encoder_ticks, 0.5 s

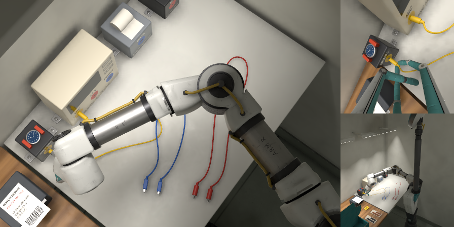R joints 98 25 -99 86 -114 71 70, 704 -31 888, 50 -3 -87, -87 5 -50, 35, tips 0 54 154, 8 4 201, -8 4 200. Torso joints 303. Base. Camera 289 23 2263, 16 -23 -96, -82 -57 0
3168,2333,924,3022,751,2857,2839,35,0,54,154,8,4,201,-8,4,200,303,0,0,2048

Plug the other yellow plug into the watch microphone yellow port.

3168,2333,924,3021,751,2856,2839,32,0,53,155,-8,-1,193,6,-1,195,303,0,0,2048
